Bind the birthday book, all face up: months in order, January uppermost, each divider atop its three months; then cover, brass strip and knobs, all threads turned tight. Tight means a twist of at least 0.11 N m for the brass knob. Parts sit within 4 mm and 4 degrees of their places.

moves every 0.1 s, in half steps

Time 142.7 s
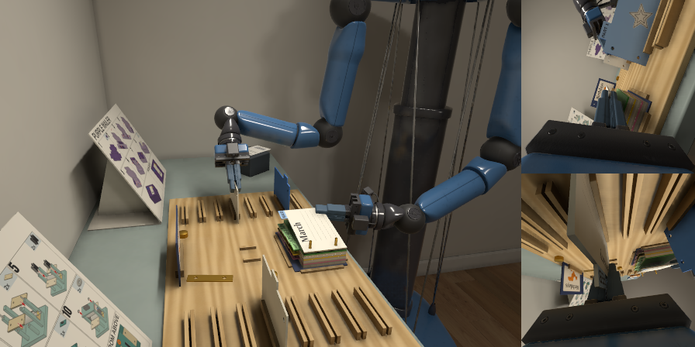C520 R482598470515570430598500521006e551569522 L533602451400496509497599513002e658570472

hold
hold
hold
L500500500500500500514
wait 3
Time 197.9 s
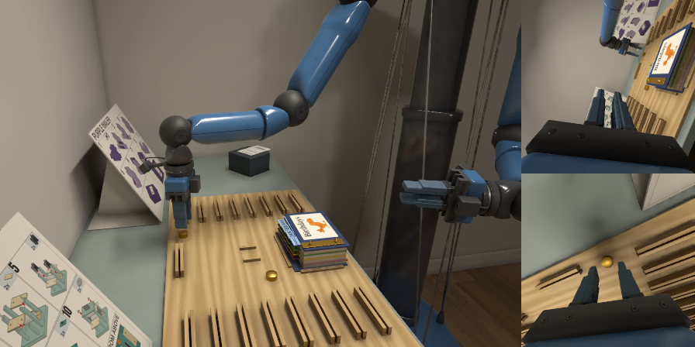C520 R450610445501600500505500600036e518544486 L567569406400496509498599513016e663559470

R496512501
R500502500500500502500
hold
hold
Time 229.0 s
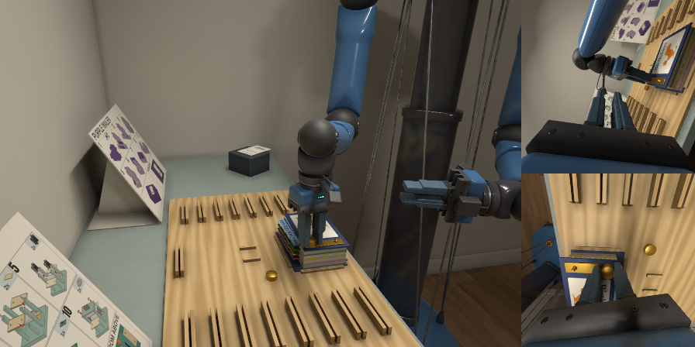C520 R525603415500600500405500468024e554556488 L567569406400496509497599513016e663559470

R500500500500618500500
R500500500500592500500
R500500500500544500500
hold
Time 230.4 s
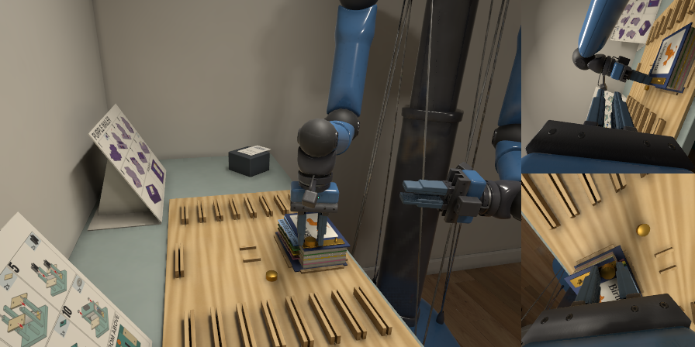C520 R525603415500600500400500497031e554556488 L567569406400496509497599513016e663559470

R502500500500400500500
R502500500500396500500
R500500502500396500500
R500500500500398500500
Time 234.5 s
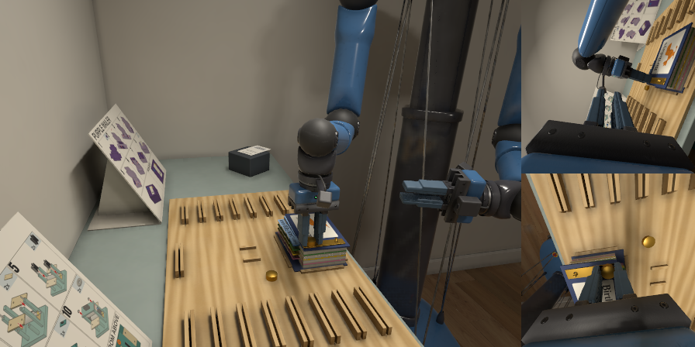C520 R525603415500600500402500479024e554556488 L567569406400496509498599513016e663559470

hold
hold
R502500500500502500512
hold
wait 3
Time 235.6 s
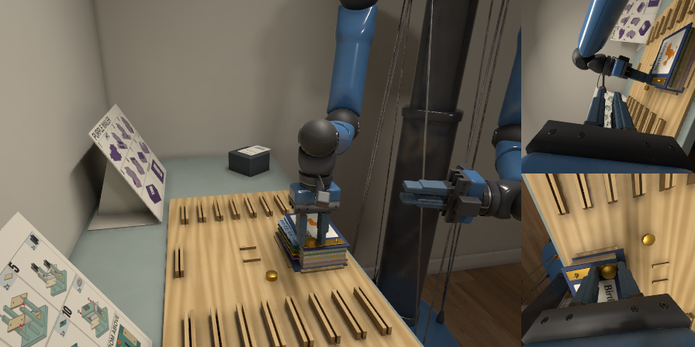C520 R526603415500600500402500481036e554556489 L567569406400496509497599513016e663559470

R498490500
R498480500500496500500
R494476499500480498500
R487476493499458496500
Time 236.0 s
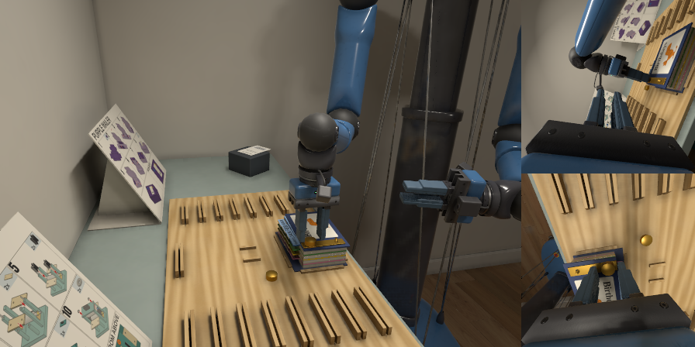C520 R525600414500600500403500475036e553556488 L567569406400496509497599513016e663559470

R478482489497434493500
R469490483498416491500
R463496480497406493500
R460498479495404495500
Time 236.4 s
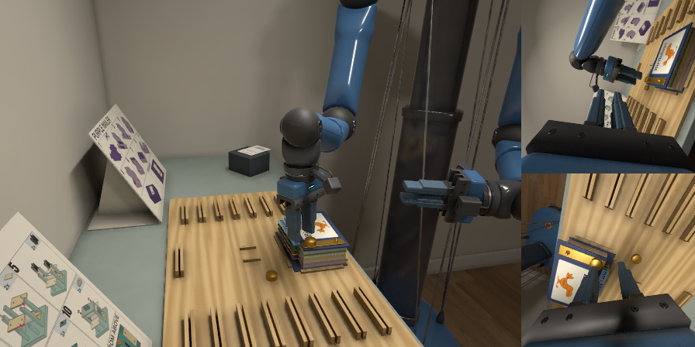C520 R519597411506600500434504425036e549554482 L567569406400496509498599513016e663559470

R460502479494404501500
R460504479493402505500
R460506479494402507500
R461506479496402509500
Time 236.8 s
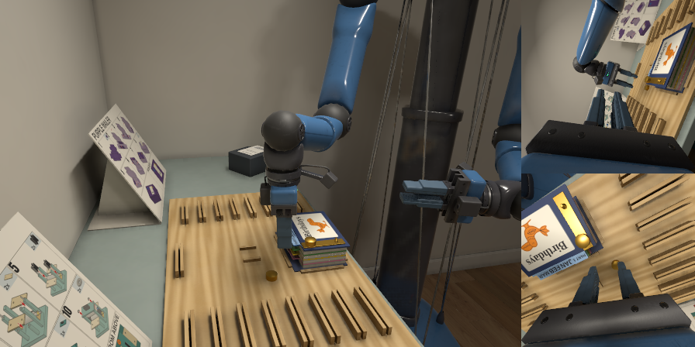C520 R510598406504600500502500400036e544550477 L567569406400496509498599513016e663559470

R471512483498400508500
R478520487499398506500
R489526494500398502500
R498530500500400500500
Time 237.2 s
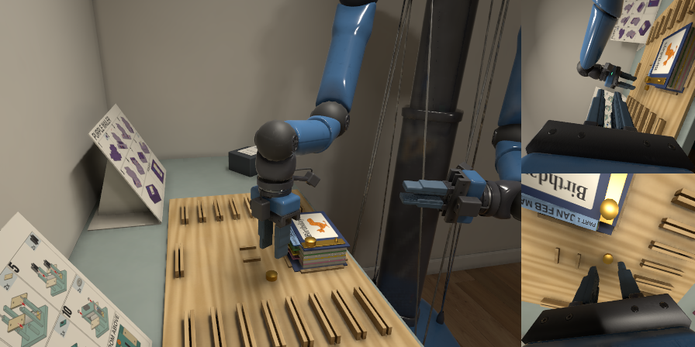C520 R505603404500600500571500430036e542549474 L567569405400496509498599513016e663559470

R500532500498418500500
R500532500498442500500
R500526500500468502500
R500522500
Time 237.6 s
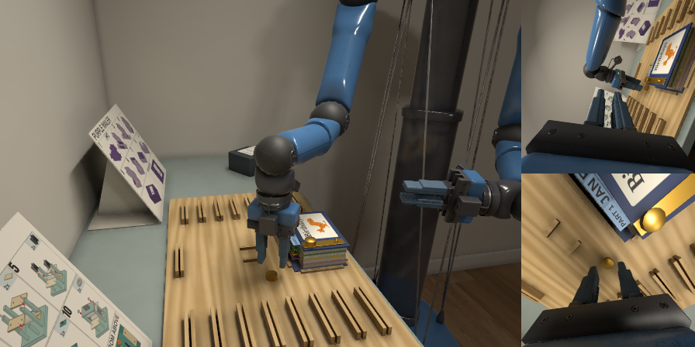C520 R505609404500600500595500469036e542549474 L567569406400496509498599513016e663559470

R502512500
hold
hold
hold
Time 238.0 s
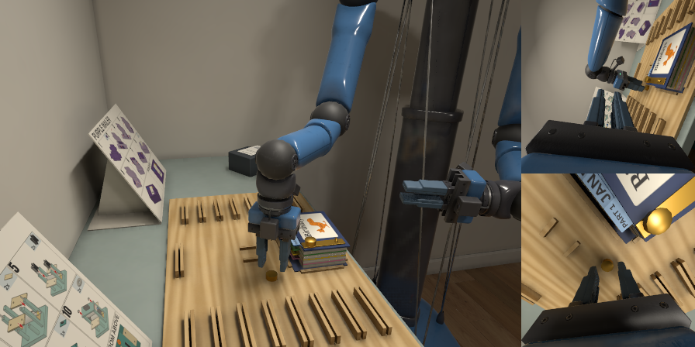C520 R505611404500600500595500469036e543549474 L567569406400496509497599513016e663559470

R498506500500492500500
R498514500500484500500
R498520500500484500500
R498524500500490500500
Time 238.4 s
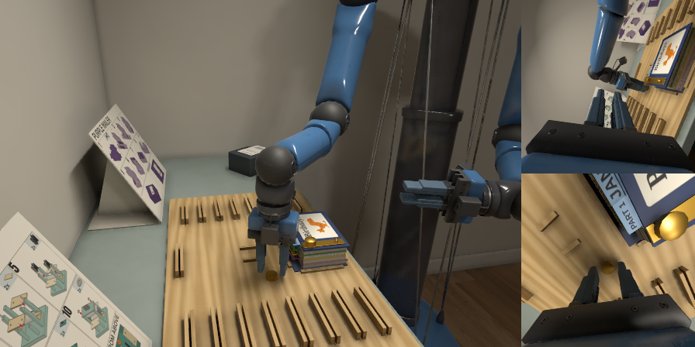C520 R504614403500600500598500478036e542549474 L567569405400496509498599513016e663559470

R498522500
R500518502
hold
hold
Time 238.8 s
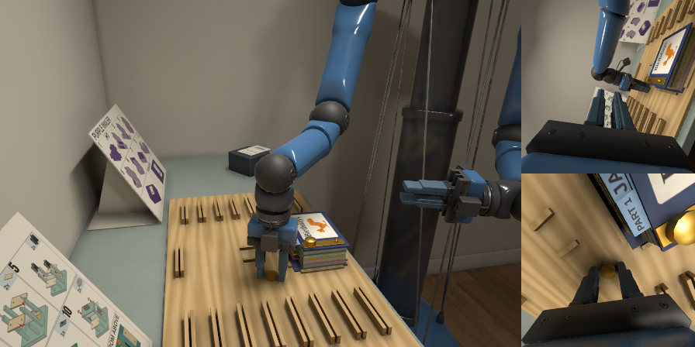C520 R504618404500600500598500479036e542549473 L567569406400496509497599513016e663559470

R500500500
hold
R500500500500498500464
hold
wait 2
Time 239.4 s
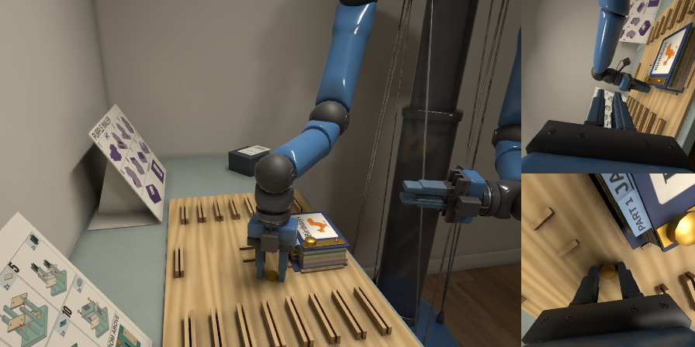C520 R504618403500600500598500480034e542548473 L567569405400496509498599513016e663559470

hold
hold
hold
hold
R500484500
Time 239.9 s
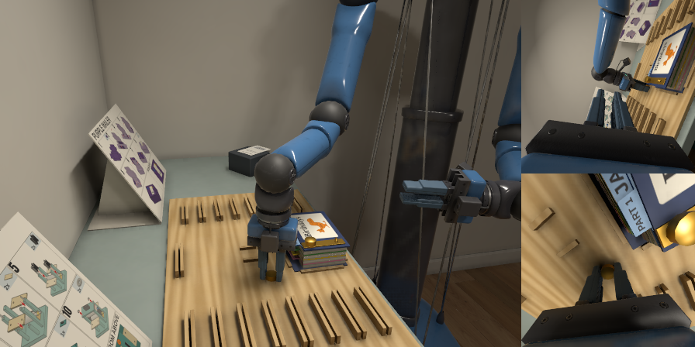C520 R504617404500600500598500480024e542548473 L567569405400496509498599513016e663559470

R500468500500498500500
R502456500500482500500
R502452500500460500500
R504450501500434500500
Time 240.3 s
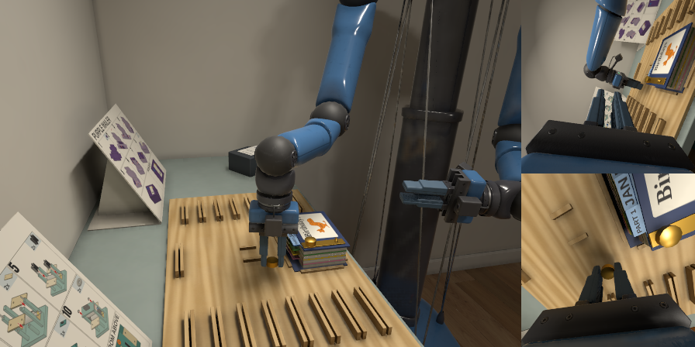C520 R504608404500600500600500501024e542549474 L567569406400496509497599513016e663559470

R509452504500414500500
R525456509498404500500
R542462515496400501500
R553466522495396503500
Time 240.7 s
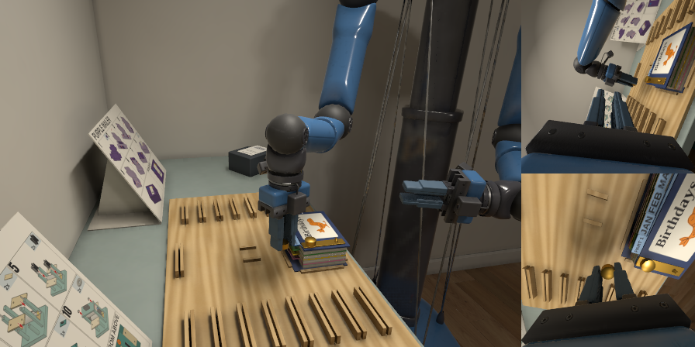C520 R511599406500600497573502568024e545551478 L567569405400496509498599513016e663559470

R556468524495396503500
R558476525495396503500
R560484525497394505500
R562496526501394506500
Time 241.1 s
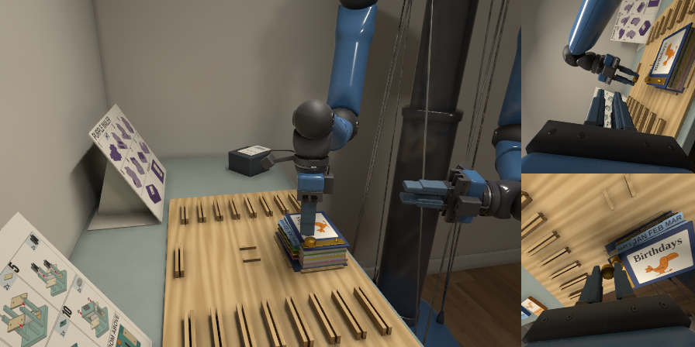C520 R526594412499600494492505599024e554556488 L567569406400496509497599513016e663559470

R564506526503392505500
R564512528503390505500
R562514528503394505500
R554512524503414503500
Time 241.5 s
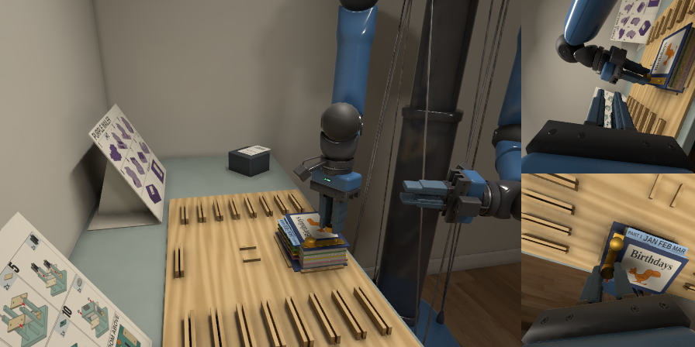C520 R538597417499600497429502571024e558558494 L567569405400496509497599513016e663559470

R545508520504436501500
R524506511502464500500
R507502504
hold
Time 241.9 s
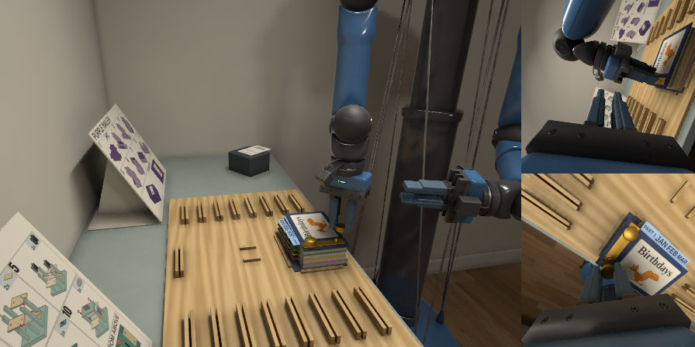C520 R543598419499600498415501553024e560558497 L567569406400496509497599513016e663559470

hold
R495504497502494500500
R490508492502488500500
R488508491502488498500
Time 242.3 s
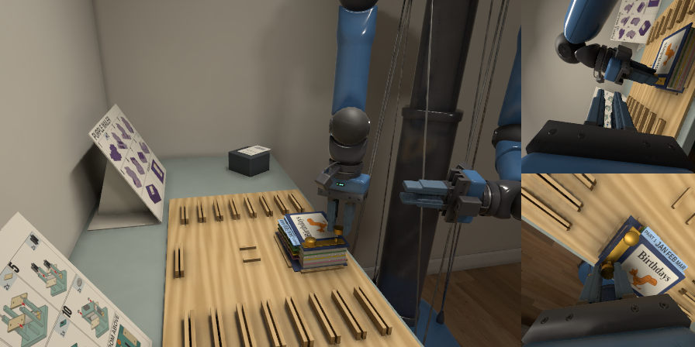C520 R541599418500600499413500548024e559558495 L567569406400496509497599513016e663559470

R489510494502488498500
R495510497502492500500
R498510498
hold
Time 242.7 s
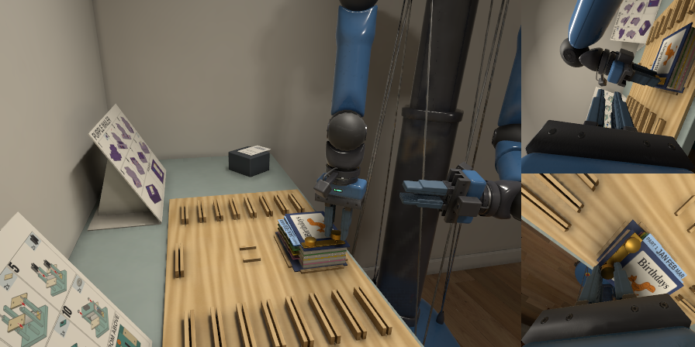C520 R540601418500600500410500544024e558558494 L567569405400496509498599513016e663559470

hold
hold
R500502502
hold
R502502502
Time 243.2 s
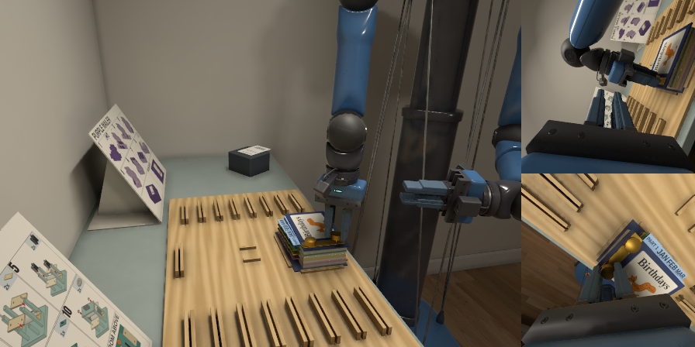C520 R540601418500600500410500544024e559558494 L567569405400496509498599513016e663559470

R502504500
R500506500
R500508500
hold
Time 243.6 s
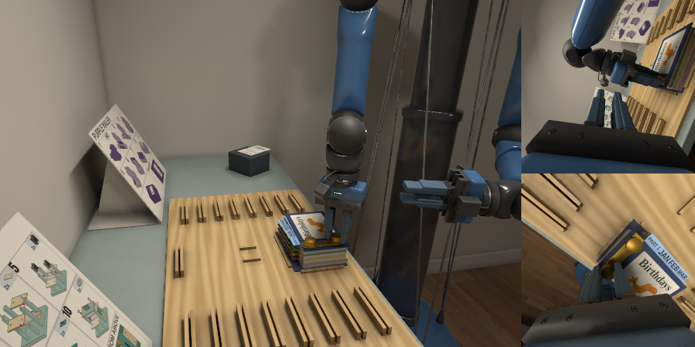C520 R540602418500600500410500544024e559558494 L567569406400496509497599513016e663559470

hold
R500502500500546500500
R500504500500594500500
R500504500500610500500
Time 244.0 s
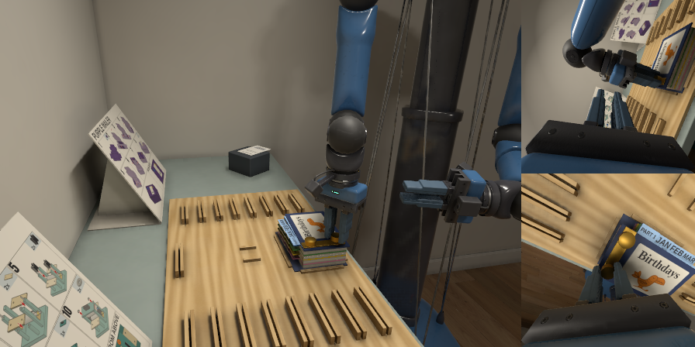C520 R540603418500600500430500572024e559558494 L567569406400496509497599513016e663559470

R500504500500612500500
R500504500500612500500
R500504500500612500500
R500504500500612500500
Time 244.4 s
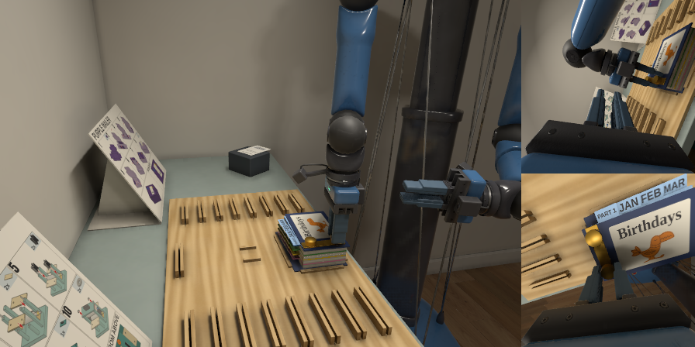C520 R540603418500600500507500600024e559558494 L567569406400496509497599513016e663559470

R500504500500612500500
R500504500500612500500
R500504500500612500500
R500504500500612500500
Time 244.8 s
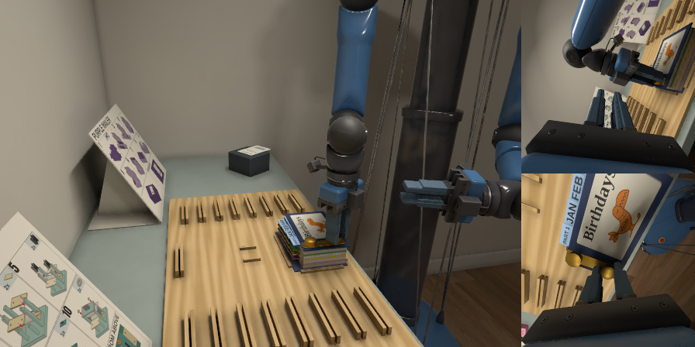C520 R540603418500600500579500561024e559558494 L567569406400496509497599513016e663559470

R500504500500612500500
R500504500500612500500
R500504500500614500500
R500504500500614500500
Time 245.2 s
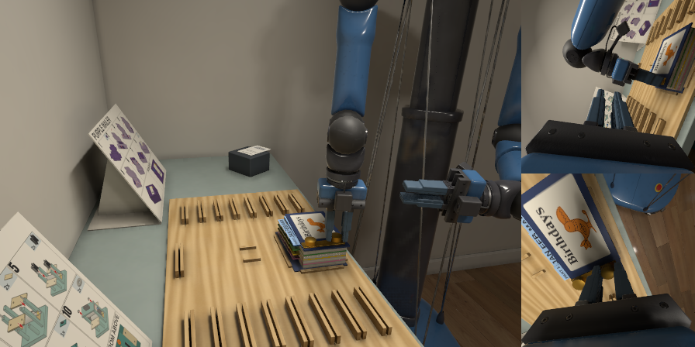C520 R540603418500600500598500482024e559558494 L567569406400496509497599513016e663559470

R500504500500612500500
R500504500498612500500
R500504500498612500500
R500504500500612500500
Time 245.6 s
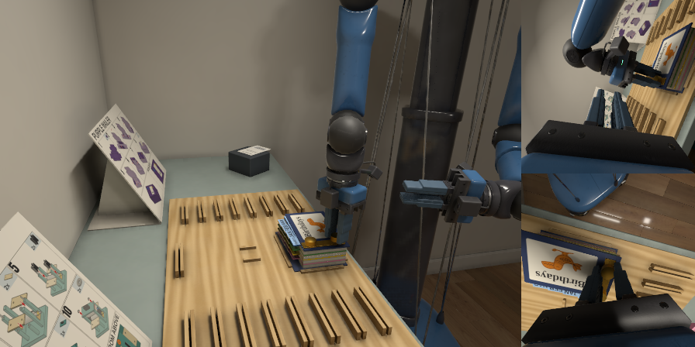C520 R540603418500600500552500414024e559558494 L567569406400496509497599513016e663559470

R500504500500612498500
R500504500500612498500
R500504500500612500500
R500504500500612500500
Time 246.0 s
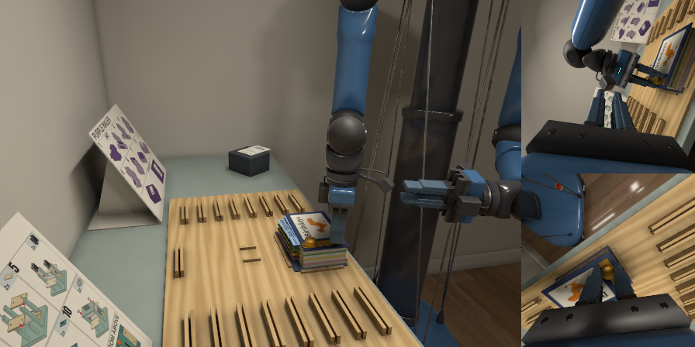C520 R540603418500600500471500404024e559558494 L567569406400496509497599513016e663559470

R500504500500612500500
R500504500500612500500
R500504500500612500500
R500504500500612500500
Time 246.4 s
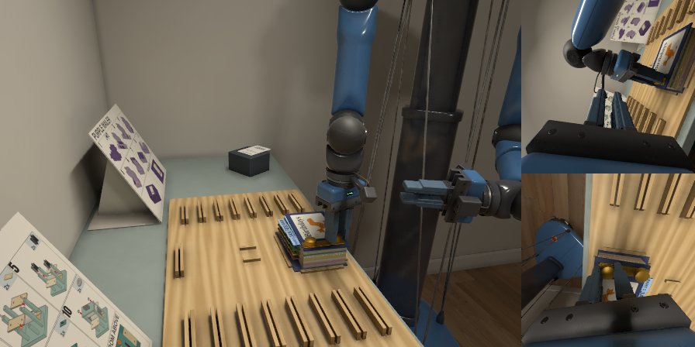C520 R540603418500600500409500458024e559558494 L567569406400496509497599513016e663559470

R500504500500606500500
R500504500500566500500
R500504500500524500500
hold
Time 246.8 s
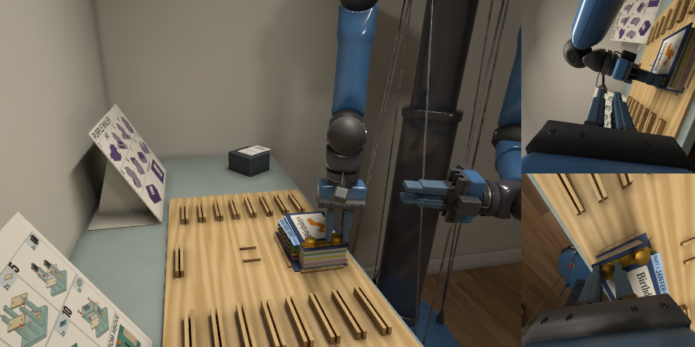C520 R540603418500600500400500507024e559558494 L567569406400496509497599513016e663559470

hold
R500504500500500500510
R500504500500500500507
hold
hold
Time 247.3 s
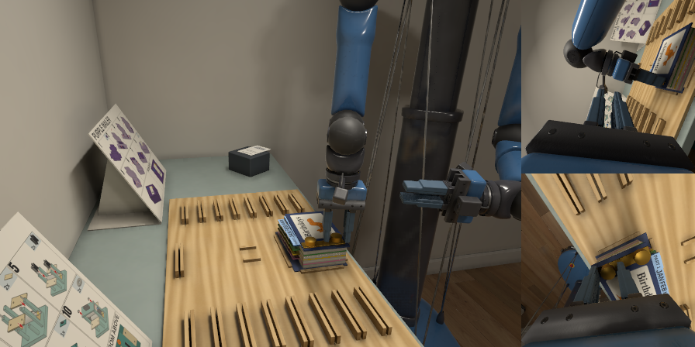C520 R540603418500600500400500507034e559558494 L567569406400496509497599513016e663559470

R500500500500492500500
R500500502500452500500
R500498502500408500500
R500498500500388500500
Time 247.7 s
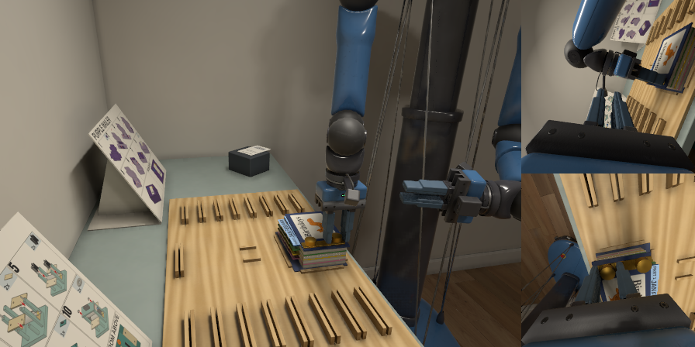C520 R540603418500600500404500471031e559558494 L567569406400496509497599513016e663559470

R500500500500384500500
R500500500500384500500
R500500500500384500500
R502498500500384500500
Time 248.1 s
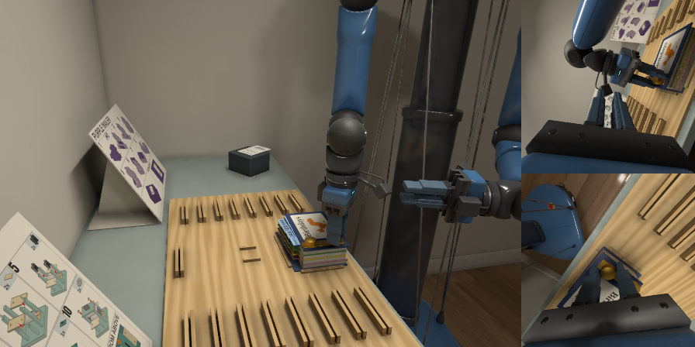C520 R540603418500600500461500408031e559558494 L567569405400496509498599513016e663559470

R502498500500384500500
R500500500500384500500
R500500500500384500500
R500500500500384500500
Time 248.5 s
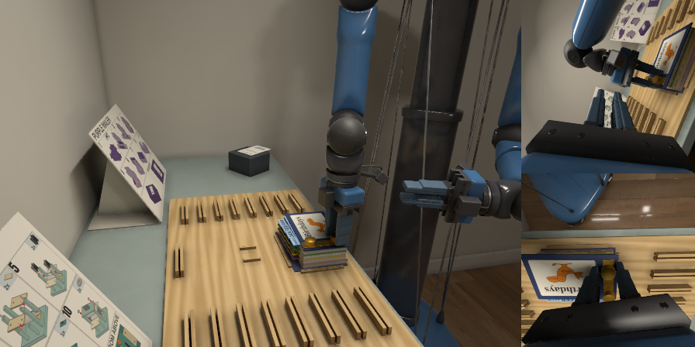C520 R540603418500600500546500411031e559558494 L567569406400496509497599513016e663559470

R500500500500384500500
R500500500500384500500
R500498500500384500500
R500498500500384500500
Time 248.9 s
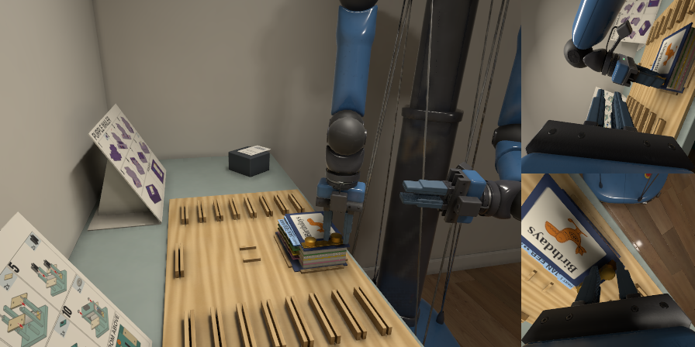C520 R540603418500600500598500480031e559558494 L567569406400496509497599513016e663559470

R500500500500384500500
R500500500500384500500
R500498500500384500500
R500498502500384502500
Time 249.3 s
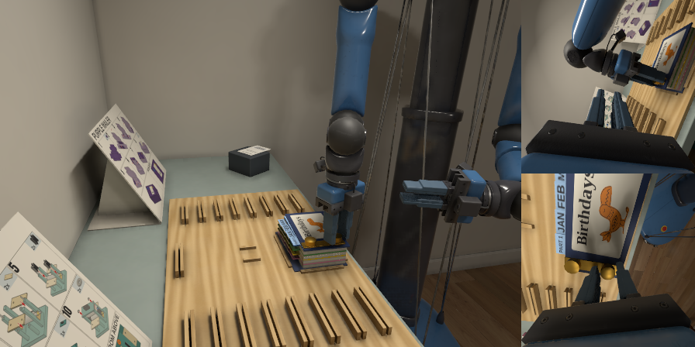C520 R540603418500600500578500563031e559558494 L567569406400496509497599513016e663559470

R500500500500384502500
R500500500500384500500
R500500500500384500500
R500500500500384500500
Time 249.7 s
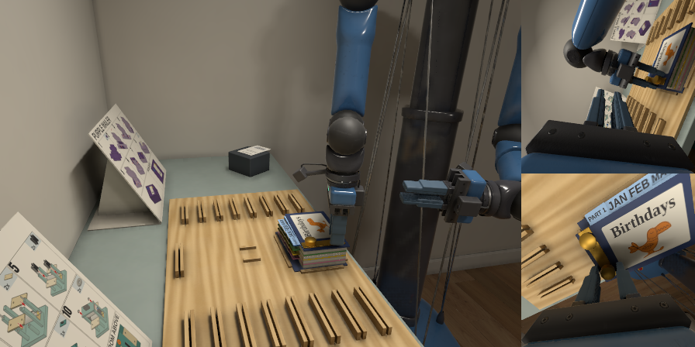C520 R540603418500600500501500600031e559558494 L567569406400496509497599513016e663559470

R500500500500384500500
R500498500500384500500
R500498500500392500500
R500498500500432500500
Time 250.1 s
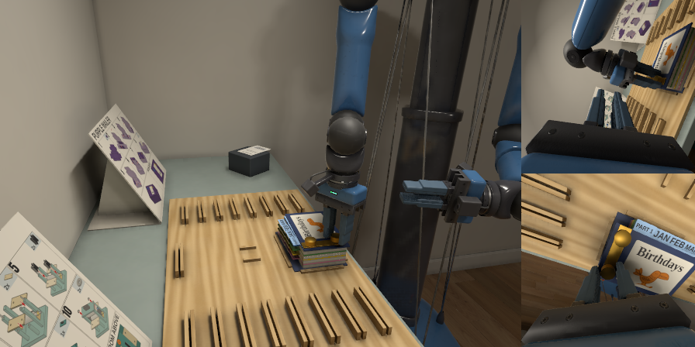C520 R540603418500600500425500566031e559558494 L567569406400496509497599513016e663559470

R500500500500476500500
hold
hold
R500500500500500500469
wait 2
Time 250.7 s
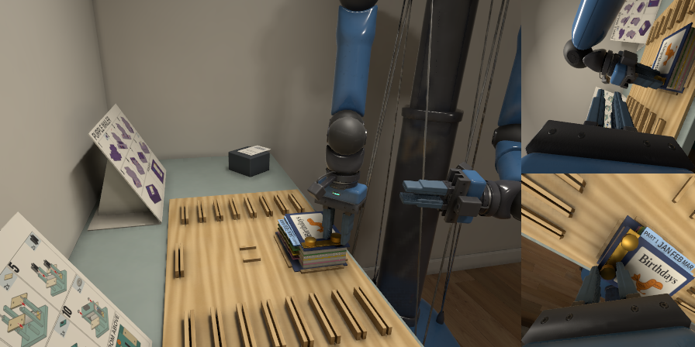C520 R540603418500600500418500557031e559558494 L567569406400496509497599513016e663559470

hold
hold
hold
R500498502500508500500
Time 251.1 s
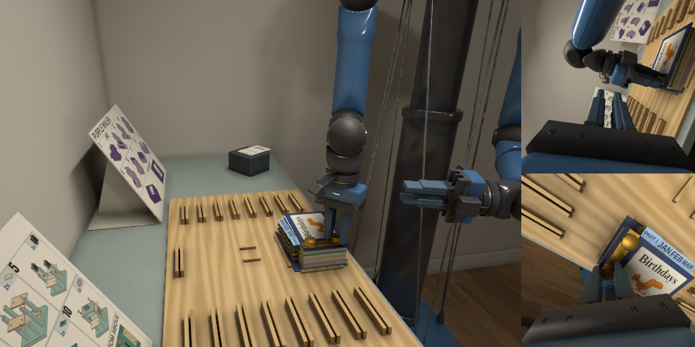C520 R540603418500600500418500558024e559558494 L567569406400496509497599513016e663559470

R500498502500550500500
R500500502500594500500
R502500500500612500500
R502500500500616500500
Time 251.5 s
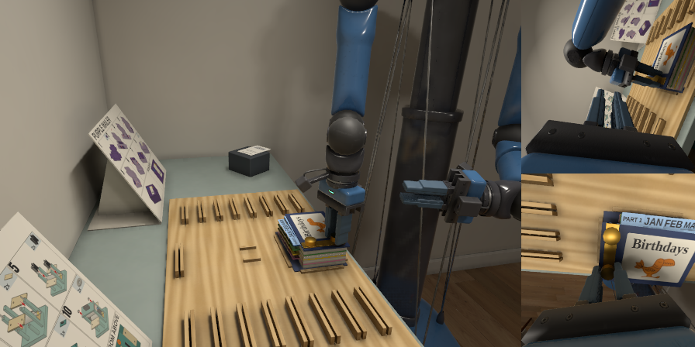C520 R540603418500600500464500593024e559558494 L567569405400496509497599513016e663559470

R500500500500616500500
R500500500500616500500
R500500500500616500500
R500500500500616500500
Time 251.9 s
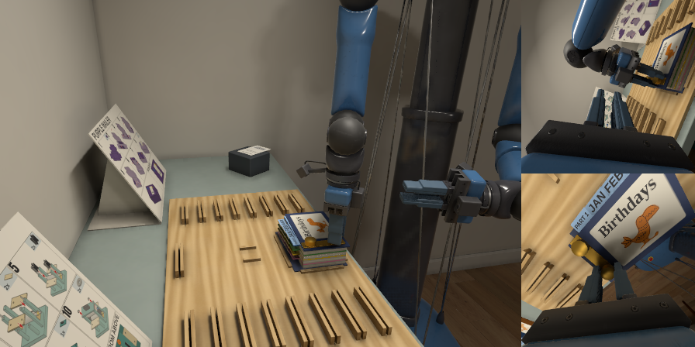C520 R540603418500600500549500587024e559558494 L567569406400496509497599513016e663559470

R500500500500616500500
R500500500500616500500
R500500500500616500500
R500500500500616500500
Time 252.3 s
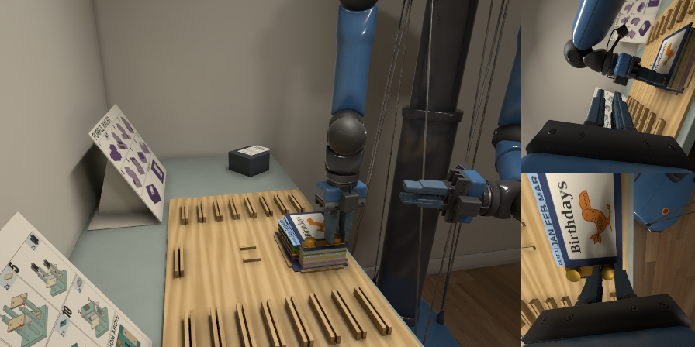C520 R540603418500600500598500518024e559558494 L567569406400496509497599513016e663559470

R500500500500616500500
R500500500500616500500
R500500500500616500500
R500500500500616500500
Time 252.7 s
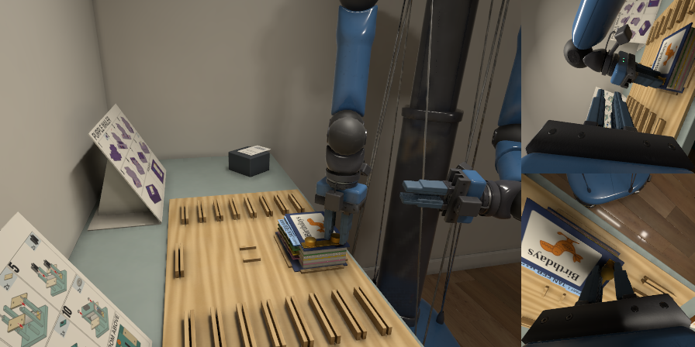C520 R540603418500600500576500435024e559558494 L567569406400496509497599513016e663559470

R500500500500616500500
R500500500500616500500
R500500500500618500500
R500500500500616500500
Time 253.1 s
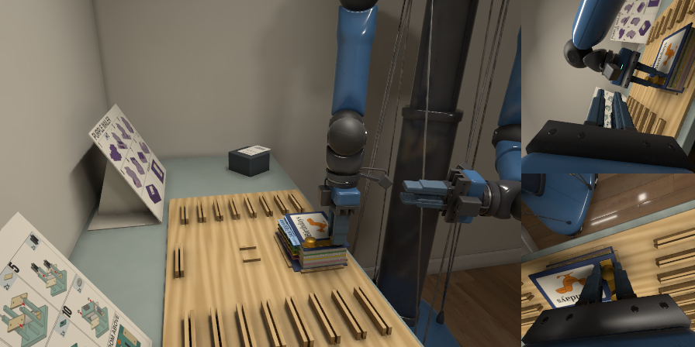C520 R540603418500600500498500400024e559558494 L567569406400496509497599513016e663559470

R500500500500616500500
R500500502500616500500
R500500502500616500500
R500500502500616500500
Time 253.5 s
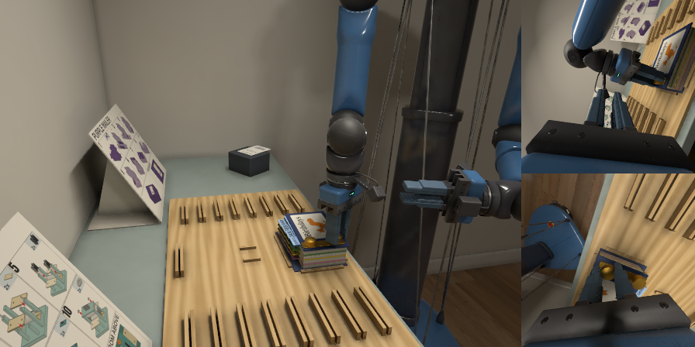C520 R540603418500600500422500438024e559558494 L567569405400496509497599513016e663559470

R500500502500616500500
R500500502500608500500
R500500502500568500500
R500500502500524500500
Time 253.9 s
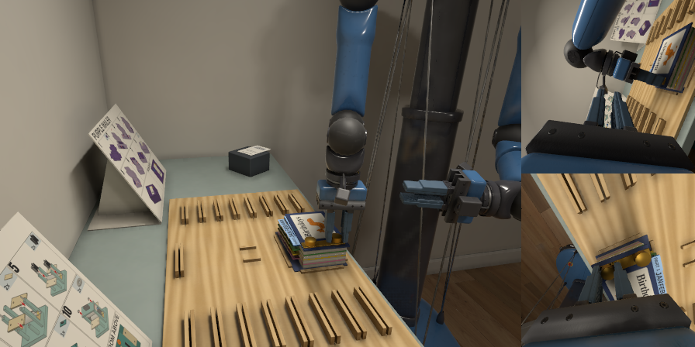C520 R540603418500600500400500505024e559558494 L567569405400496509497599513016e663559470

hold
hold
R500500502500500500510
R500500502500500500507
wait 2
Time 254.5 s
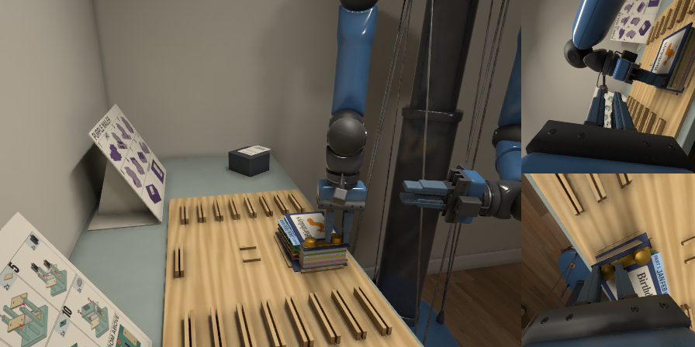C520 R540603418500600500400500508034e559558494 L567569405400496509497599513016e663559470

R500498500500490500500
R500498498500450500500
R500500498500406500500
R500500500500388500500
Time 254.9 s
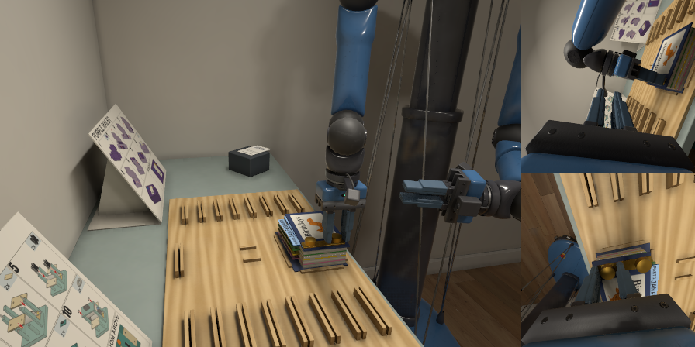C520 R540603418500600500404500471031e559558494 L567569406400496509497599513016e663559470

R500498500500384500500
R502498500500384500500
R502498500500384500500
R500500502500384500500
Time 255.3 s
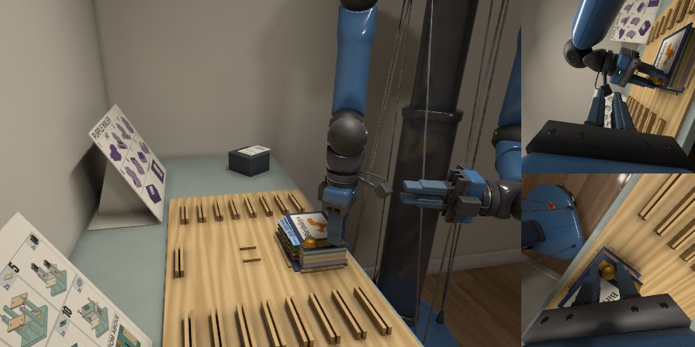C520 R540603418500600500462500408031e559558494 L567569406400496509497599513016e663559470

R500500500500384500500
R500500500500384500500
R500498500500382500500
R500498500500382500500
